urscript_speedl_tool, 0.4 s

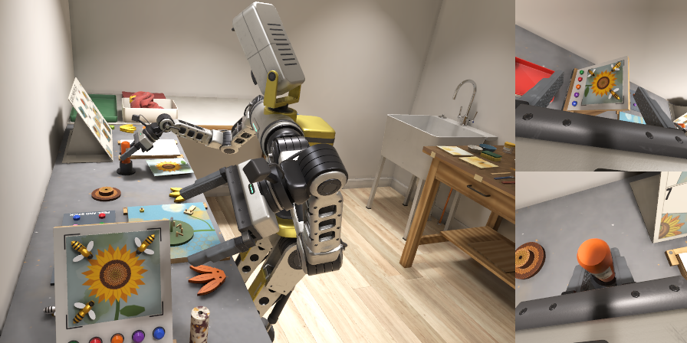R -463 587 1389, -72 64 -26, -34 0 94, 31. L -62 309 494, -86 51 -3, -27 -41 87, 110. Base. Camera 660, 5 39 92, 99 -12 0

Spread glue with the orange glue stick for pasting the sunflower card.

speedl(in_tool([-0.003, -0.001, 0.002, 0.00, 0.02, 0.00]), a=5) # right
rq_move(206) # right
speedl(in_tool([0.000, 0.000, 0.000, 0.00, 0.00, 0.00]), a=5) # left
rq_move(0) # left
set_base([0.000, 0.000, 0.000])
